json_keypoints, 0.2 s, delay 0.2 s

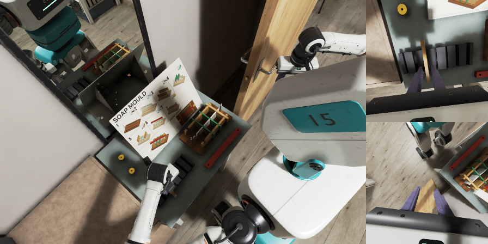R 305 -295 1086, 0 0 -100, 70 71 0, 48. L 324 320 899, -1 0 -100, 19 -98 0, 26. Base. Camera 114 339 1856, 39 -25 -89, -62 -78 -5
{"right": {"points": [305.0, -294.7, 1205.7, 280.8, -318.9, 1085.8, 328.5, -270.6, 1085.6]}, "left": {"points": [324.5, 320.7, 1018.7, 328.2, 297.7, 898.7, 319.4, 342.9, 898.6]}, "base": [0.0, 0.0, 0.000]}

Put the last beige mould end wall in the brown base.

{"left": {"points": [323.9, 320.6, 1007.7, 325.4, 310.5, 887.7, 321.6, 330.2, 887.7]}, "base": [-0.2, 0.0, 0.000]}
